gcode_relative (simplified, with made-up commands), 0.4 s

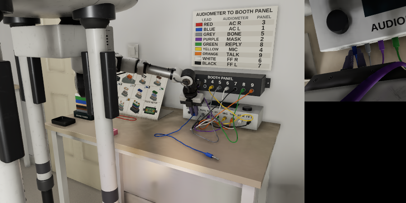R 800 -140 48, 44 0 -90, 0 -100 0, 12. Base. Camera -361 -603 438, 82 51 -26, 52 -85 -1

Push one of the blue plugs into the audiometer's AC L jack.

G91 G1 X-5.9 Y0.5 Z0.1 A-0.2 B-0.2 C0.1 S23.3
